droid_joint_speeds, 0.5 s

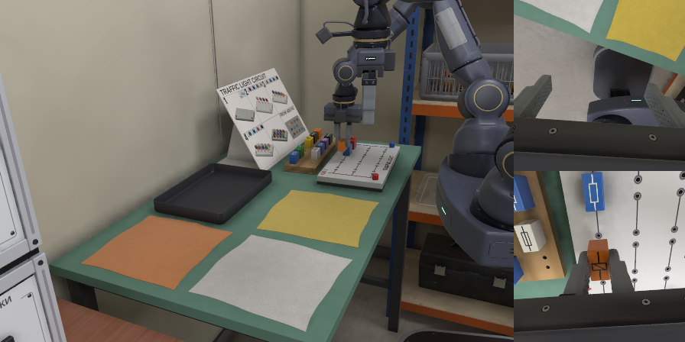R joints 1 25 -9 108 -23 46 109, 428 -284 92, 0 -1 -100, -98 21 0, 21. L joints -30 3 -14 97 -19 86 19, 369 211 322, 0 0 -100, 0 -100 0, 110. Torso joints 496. Base. Camera 390 1112 550, 21 -91 -37, -98 -20 -4

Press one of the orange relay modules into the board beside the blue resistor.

[0.02, 0.06, -0.01, 0.02, -0.02, -0.09, 0.02, 1.00, 0.00, 0.00, 0.00, 0.00, 0.00, 0.00, 0.00, 0.00, 0.001, 0.000, 0.000, 0.000]
